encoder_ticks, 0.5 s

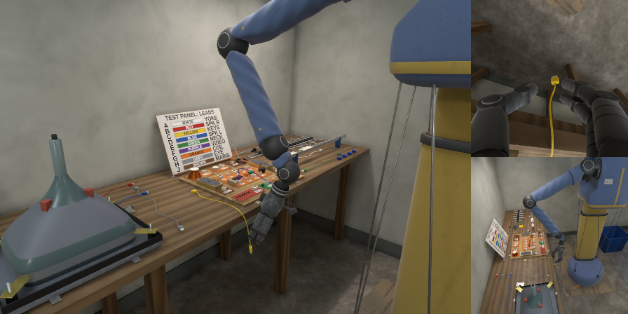R joints 42 65 -121 110 -6 -59 73, 302 -499 654, 22 -29 -93, 84 54 3, 43, tips 0 -34 176, 15 32 178, -15 32 178. Torso joints 923. Base. Camera 960 195 1232, -59 -75 -29, -78 62 0
2520,2785,666,3304,1981,1373,2880,43,0,-34,176,15,32,178,-15,32,178,923,0,0,2048

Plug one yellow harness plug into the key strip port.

2516,2772,660,3272,2012,1400,2846,43,0,-33,176,15,31,178,-15,31,178,923,0,0,2048
